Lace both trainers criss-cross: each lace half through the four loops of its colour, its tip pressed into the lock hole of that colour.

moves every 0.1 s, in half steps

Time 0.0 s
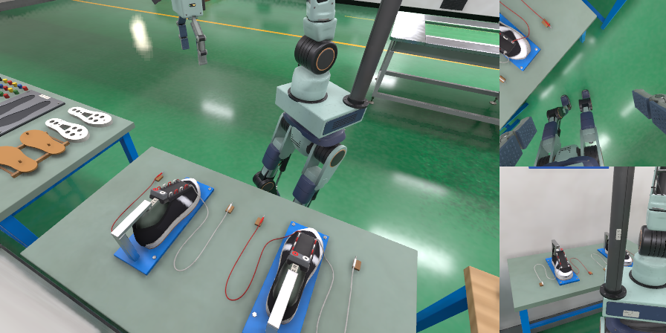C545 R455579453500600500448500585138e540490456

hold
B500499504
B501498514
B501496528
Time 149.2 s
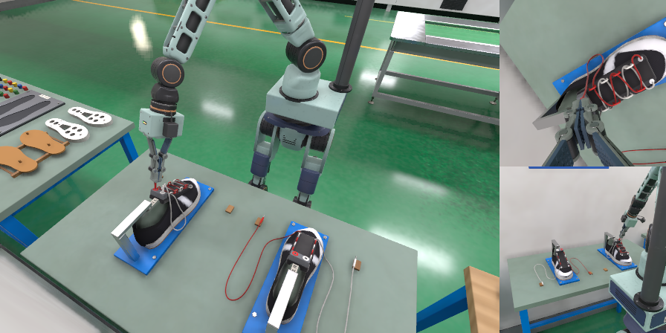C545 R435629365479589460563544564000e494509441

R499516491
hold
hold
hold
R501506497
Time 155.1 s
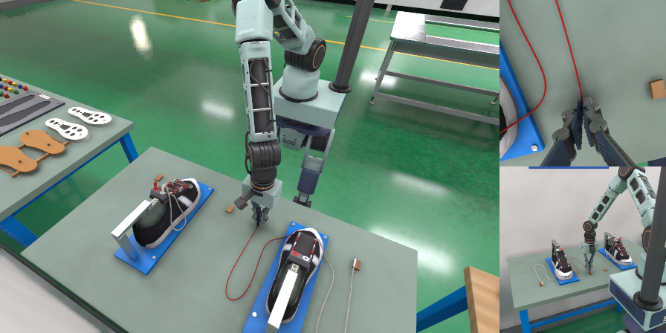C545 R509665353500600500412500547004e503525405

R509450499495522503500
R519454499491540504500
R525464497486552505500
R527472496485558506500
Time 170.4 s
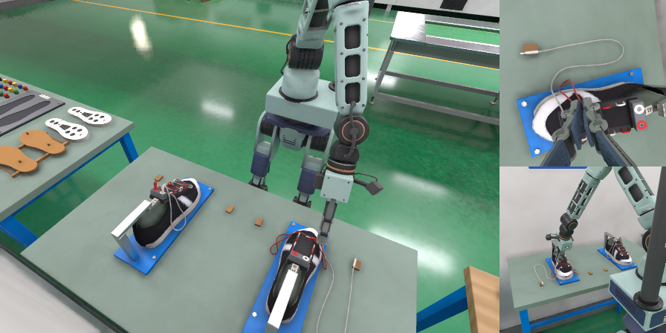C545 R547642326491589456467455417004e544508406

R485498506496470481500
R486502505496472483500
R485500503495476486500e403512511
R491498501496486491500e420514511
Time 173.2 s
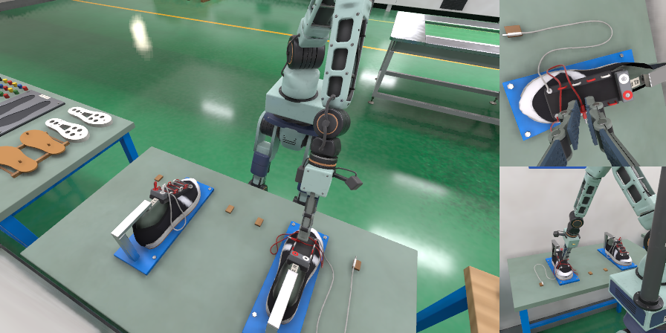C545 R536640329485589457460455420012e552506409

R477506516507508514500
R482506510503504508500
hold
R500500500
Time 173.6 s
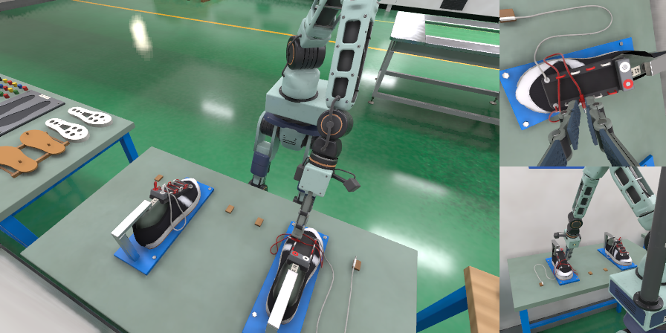C545 R533641331479589460460455420012e556507408

hold
hold
hold
R482504505
R465510510
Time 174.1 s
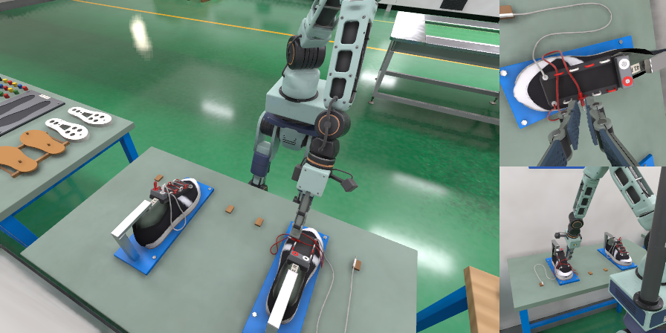C545 R530642332479589460460455420012e556507408

R466520504
R484526494
R500518490
R507506493
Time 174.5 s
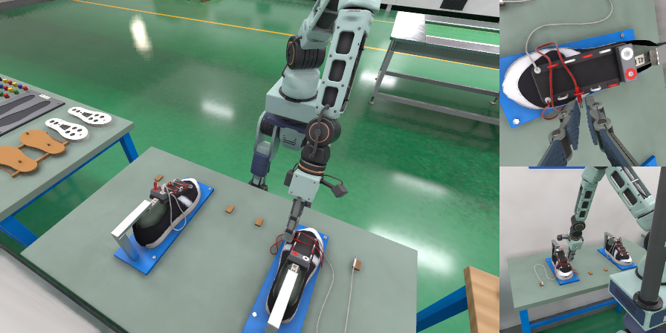C545 R528646331479589460460455420012e556510404

R505500497
R503500498500500500488
hold
hold
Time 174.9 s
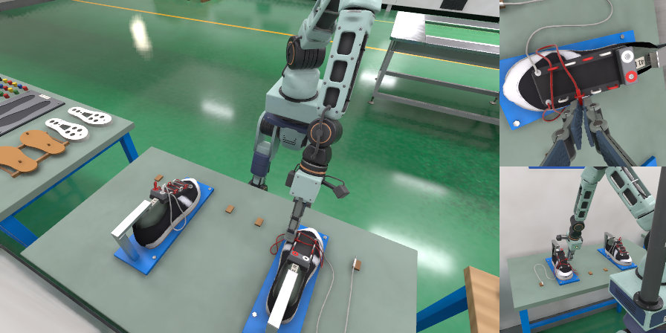C545 R528646330479589460460455420004e556510404

hold
R498500501
R486498507
R474494515500502500500
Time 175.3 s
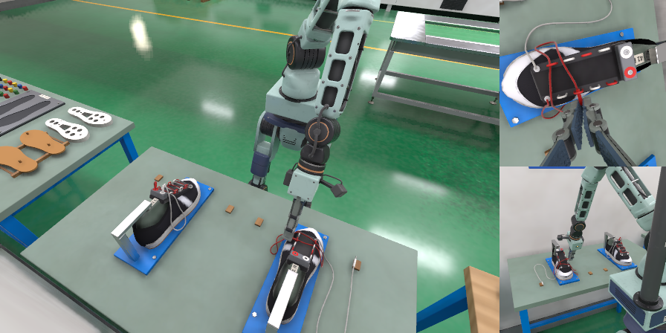C545 R526646331479589460460455420004e556510404

R464486522501506497500
R456476528502512496500
R441458538504520492500e414464548
R429442549506528488500e405458566
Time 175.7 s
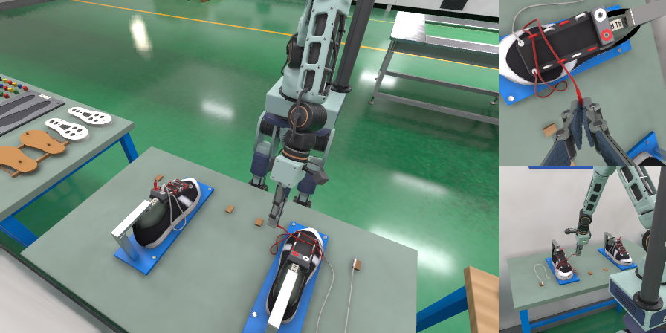C545 R515638339478591464449458425004e545504411

R421432557507532485500e411460579
R413428560510536486500e429468583
R410426563510538486500
R410426563509538484500
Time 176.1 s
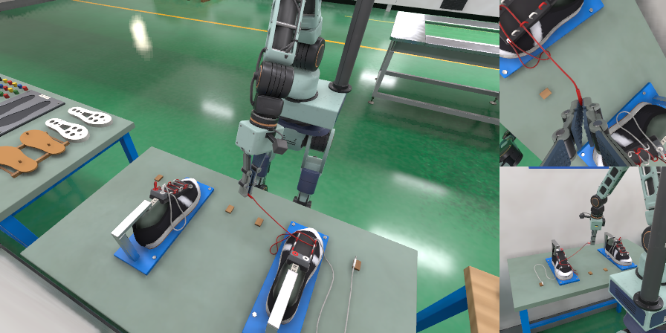C545 R496622353480595476426469440004e530497429

R411426562507538485500
R408426564508538487500
R410426563510538486500
R407424562510538486500
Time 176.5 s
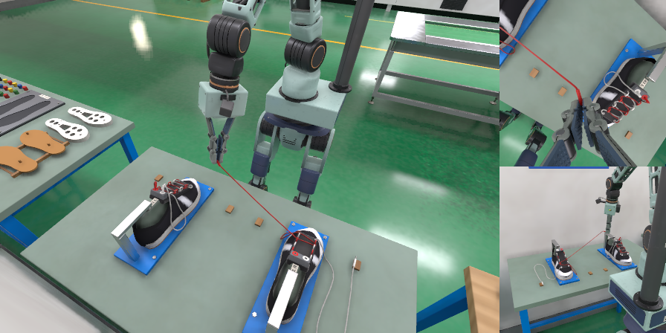C545 R476606367486598486409481463004e527494440

R407426562510538486500
R408426564508538487500
R413430560508538487500
R419434556508538487500
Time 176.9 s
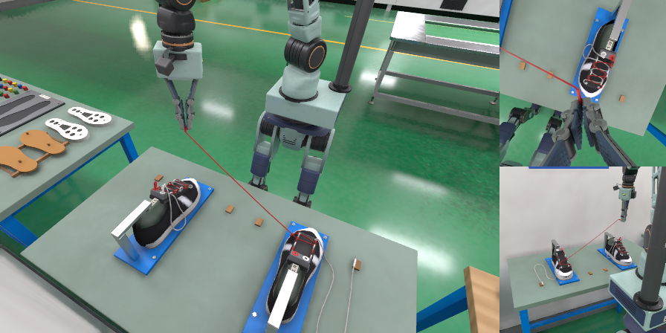C545 R457589380494600495401493490004e522494442

R441452538504546485500
R474476518500554486500
R518510487494558487500
R556538461490558490500
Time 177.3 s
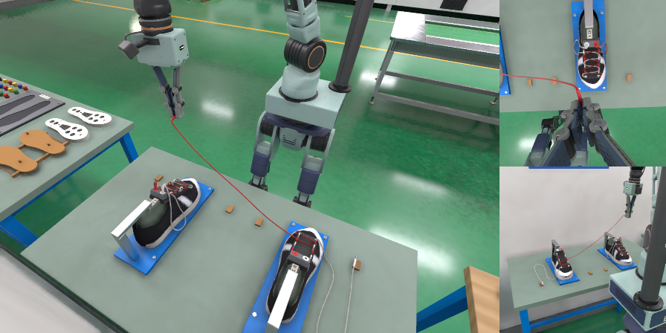C545 R455587382503600493405505531004e518496441

R583556445487558492500
R593562438485560493500
R595564437484562491500
R595568434483562490500
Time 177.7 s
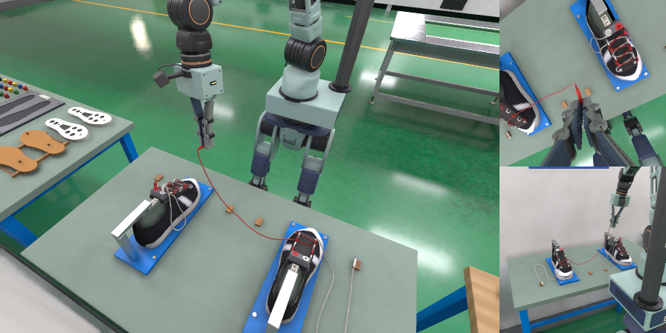C545 R475601368502598481429515569004e525494440

R594566435484560491500
R595566437484560491500
R595564437483560493500
R593564438483560493500
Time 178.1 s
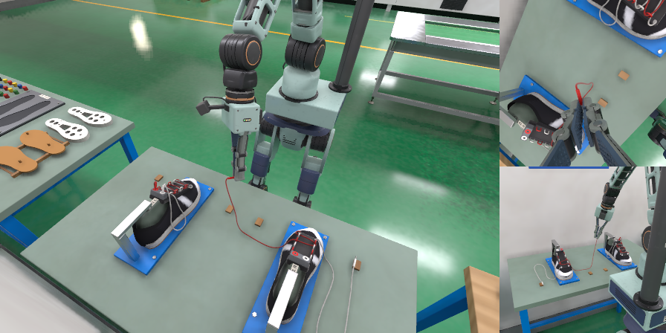C545 R496616354497595469468528590004e530494436

R592564439484560491500
R585560441484556491500
R582558443485552493500
R582556446485550493500e570528429
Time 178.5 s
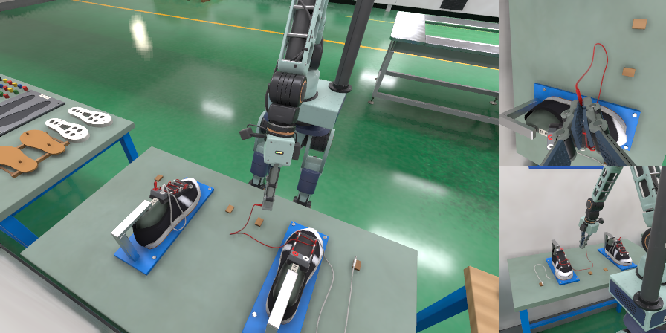C545 R515629341488592462509539592004e540498423

R577550446488546494500e581532434
R565540453491536494500
R556530458492526496500
R553524461493522497500
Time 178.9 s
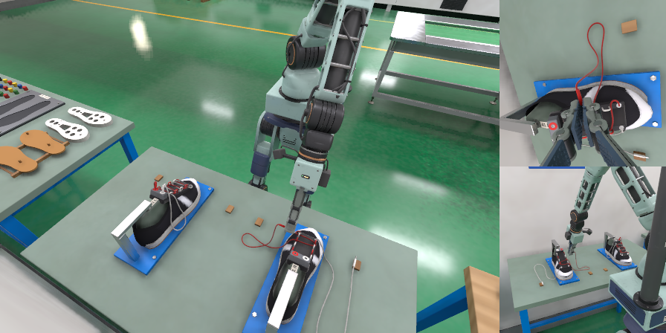C545 R529638331481590460533544584004e557505411

R547520465494516499500
R535516476497510499500
R518508487497506499500
R507502495
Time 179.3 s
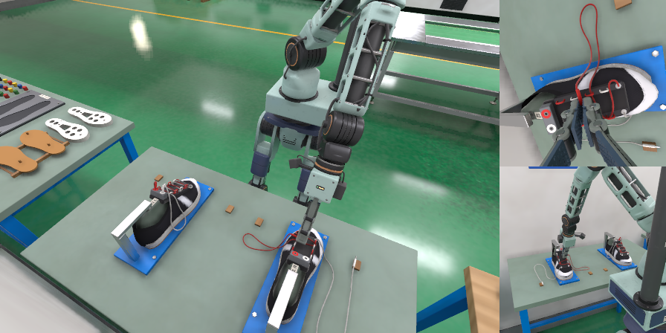C545 R536640326479589460540546580004e568510407

hold
R500500500
hold
hold
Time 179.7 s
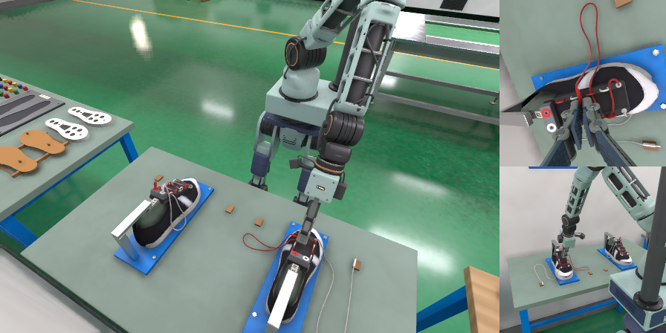C545 R536640326479589459540546580004e568510407

hold
hold
R499510496
R500520493
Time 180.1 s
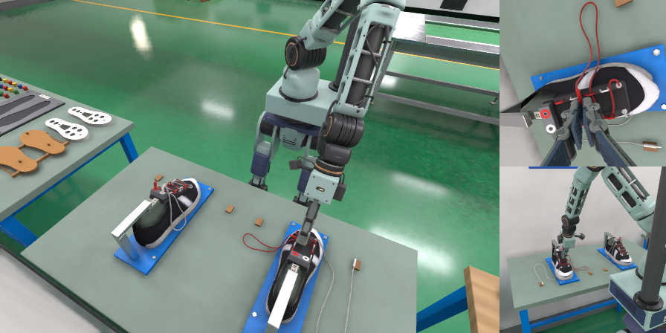C545 R536642325479589459540546580004e568511406

R498520494
R498512497
R498506497
R499502498502500499510
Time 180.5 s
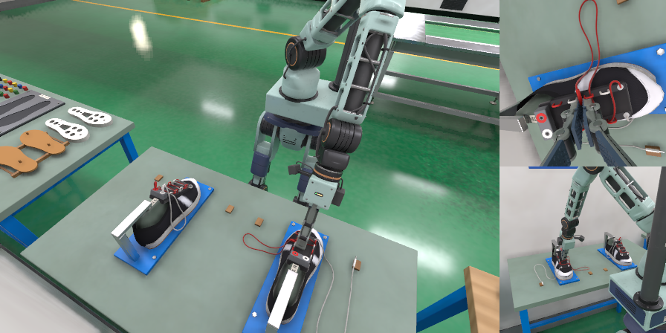C545 R535644324479589459540546580004e568513404

R500500500502500499506
hold
hold
R501500502
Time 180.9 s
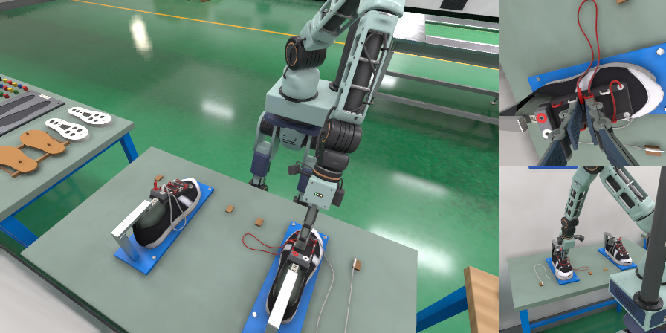C545 R535644324479589460540545580012e567513404

R503492505
R506482508
R504476512
R497478514
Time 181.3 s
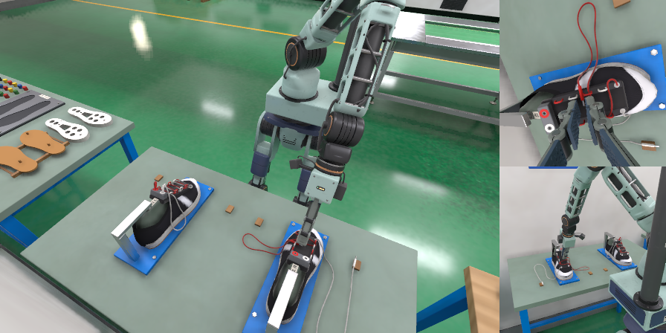C545 R536640327479589460540545580012e568511407

R483486514
R469494514
R464502515
R469504512
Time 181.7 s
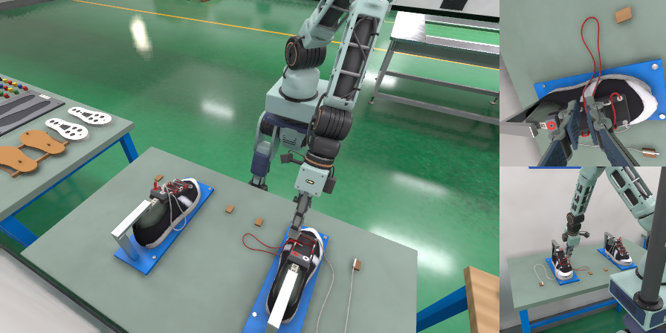C545 R530639330479589460540545580012e563508408

R482504505
R494502502
hold
hold
R497510499
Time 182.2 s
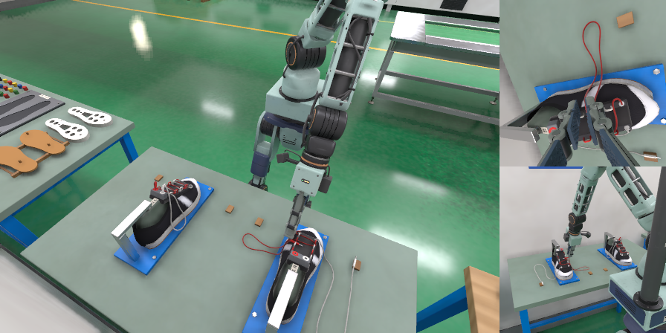C545 R528640330479589460540545580012e561508408

R496518498
R494522495
R494520492
R500514493
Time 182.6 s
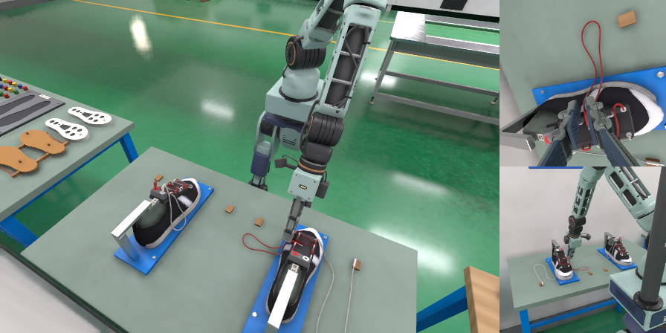C545 R527644329479589460540545580012e560510405

R505504494
R507500495
hold
hold
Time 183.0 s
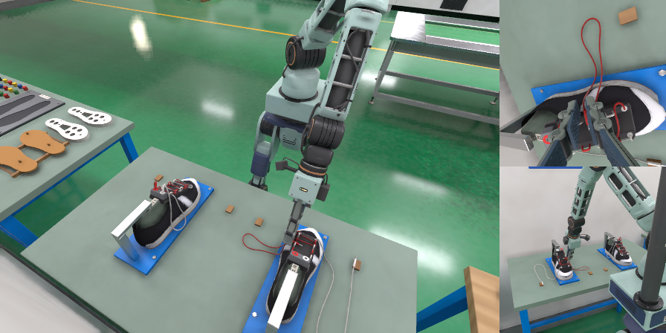C545 R528645328479589460540545580012e561511404

hold
R502500499500500500488
hold
hold
hold
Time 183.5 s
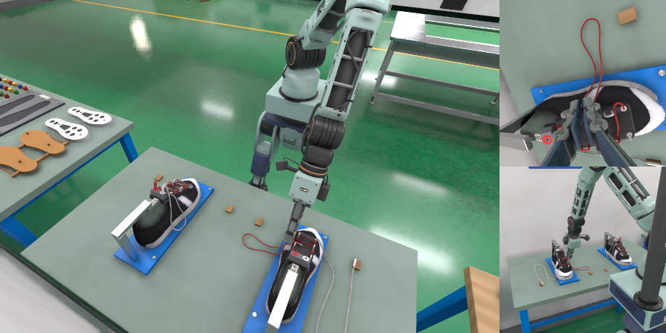C545 R528645328479589460540545580005e561511404

hold
hold
R502492503
R506478508498502501500
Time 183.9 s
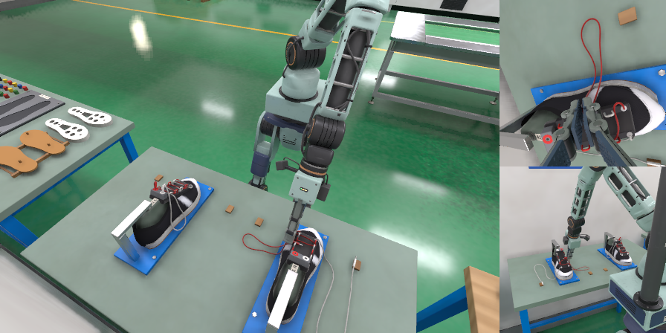C545 R528645328479589460540545580004e561511404

R511474509502510503500
R514480503508520509500
R517492493510528515500e614544499
R518496487510530518500e615560493
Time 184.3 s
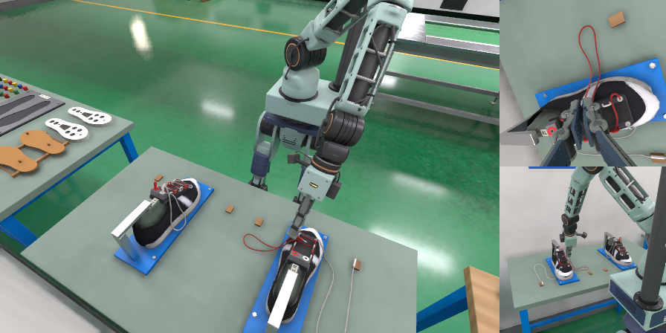C545 R531640329470590468548544576004e577514407

R515500487510530518500
R514502488510528515500
R509502492507518510500
R505500497503508505500
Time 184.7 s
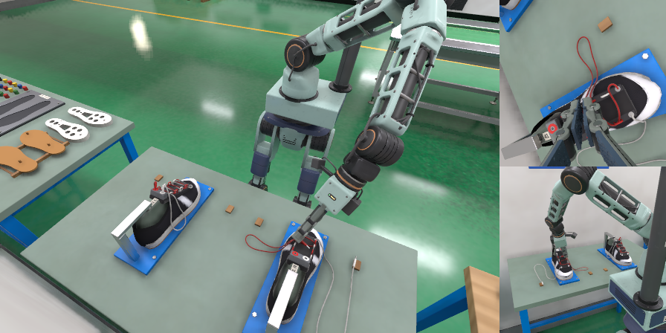C545 R534640327455587481557544569004e593527405

hold
hold
hold
R504504492501496502500
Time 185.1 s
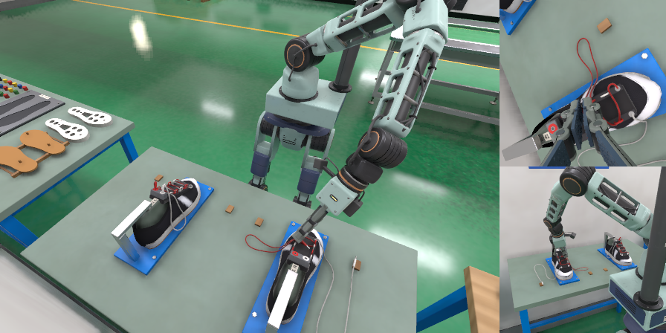C545 R534640326454587482557544569004e594527404

R507508485502492503500
R510508483501488504500
R510506486501486504500
R511504488500482500500
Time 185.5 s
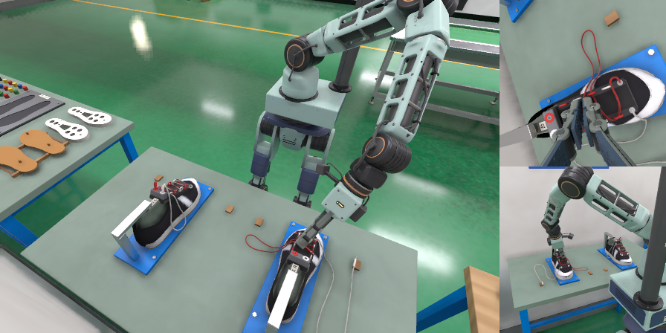C545 R536641323454586479549545575004e595530404

R511504485498480497500
R510504486495480493500
R511504488495482493500
hold
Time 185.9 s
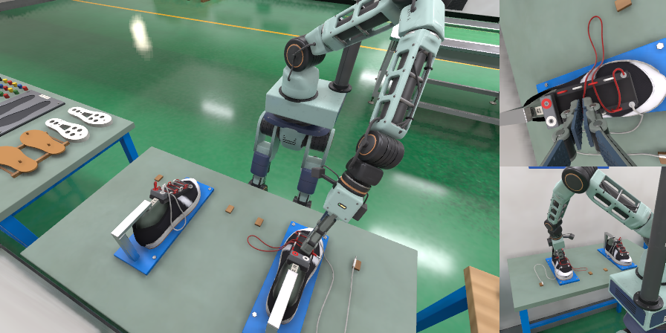C545 R539642320460587470540545580004e591525404

R502500499499498498510
R502500499499500498506
R500500500500500500500
hold
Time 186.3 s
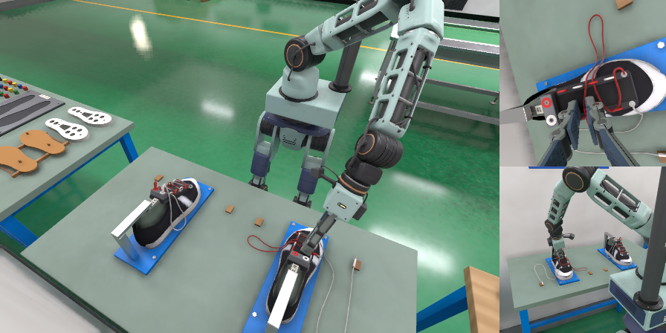C545 R539642320461587470540545580012e590525404

hold
R501492504498496494500
R501482509495494489500
R504476512493492486500
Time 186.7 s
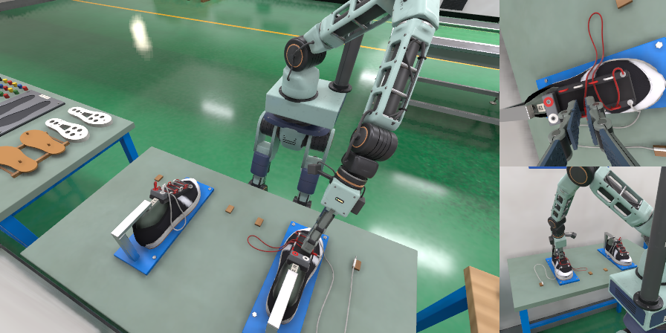C545 R539640321466588467540545580012e586521405

R510480508493490483500
R515490494493490483500
R518502487494492487500
R515504490497496492500
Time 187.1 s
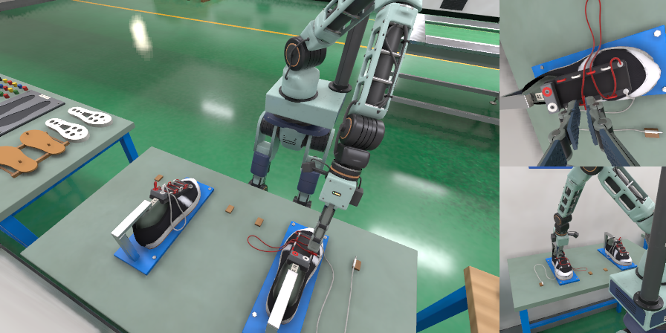C545 R542638320478589460539545580012e575513407

hold
R499500498499500498500
R500500500
hold
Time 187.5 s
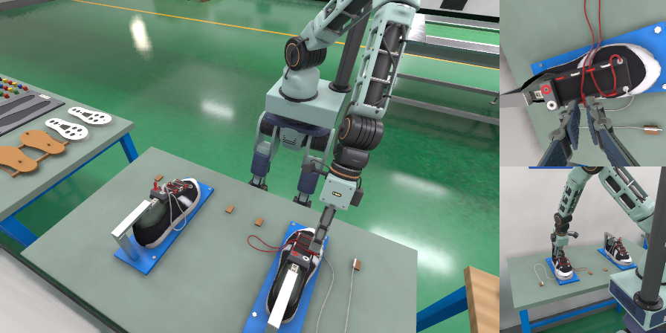C545 R543638320479589460540545580012e573513407

R503502498
R516508489
R529514482
R522522482
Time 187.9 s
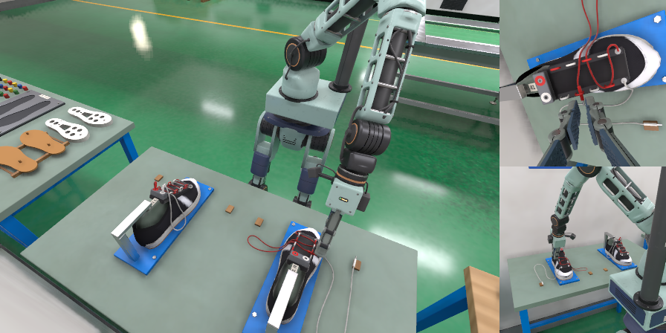C545 R547640317479589460540545580012e576515405

R504526485
R493518493
R490506500
R494500502
